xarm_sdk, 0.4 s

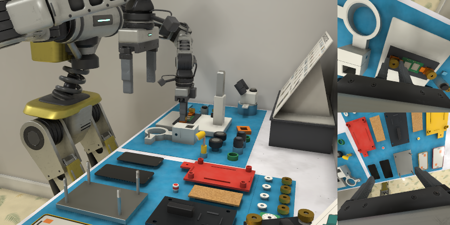R 380 -300 1037, 0 0 -100, 0 -100 0, 110. L 319 208 796, 0 0 -100, -12 99 0, 25. Base. Camera 722 -1022 1211, -34 89 -30, 93 36 1
right.set_servo_cartesian([380.3, -300.1, 1036.8, -180.0, 0.0, 0.0])
right.set_gripper_position(850)
left.set_servo_cartesian([318.6, 207.9, 796.4, -179.9, 0.2, -172.9])
left.set_gripper_position(191)
base.move(0.0, 0.0, 0.0)

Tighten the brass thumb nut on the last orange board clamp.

right.set_servo_cartesian([380.3, -299.9, 1036.8, -180.0, 0.0, 0.0])
left.set_servo_cartesian([318.0, 207.6, 796.3, -180.2, 0.4, -223.4])
left.set_gripper_position(114)
base.move(-0.1, 0.0, 0.0)
